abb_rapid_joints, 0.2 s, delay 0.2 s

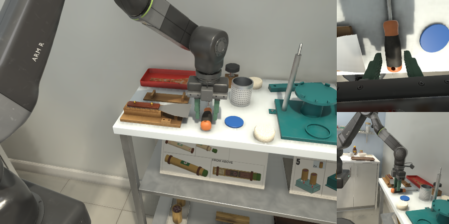R joints 24 51 76 0 53 -36, 548 -290 37, 0 0 -100, 20 -98 0, 42. Torso joints 489. Base. Camera -61 -446 492, 74 34 -58, 39 -92 -5
MoveAbsJ [24.1,51.3,75.6,0.0,53.2,-35.7], vmax, fine, tool0;
g_MoveTo 41.6;
Set_torso [488.7];
Set_base [0.0,0.0,0.0];

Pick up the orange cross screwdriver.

MoveAbsJ [24.2,53.1,76.1,0.0,50.9,-35.7], vmax, fine, tool0;
Set_base [-0.2,0.0,0.0];
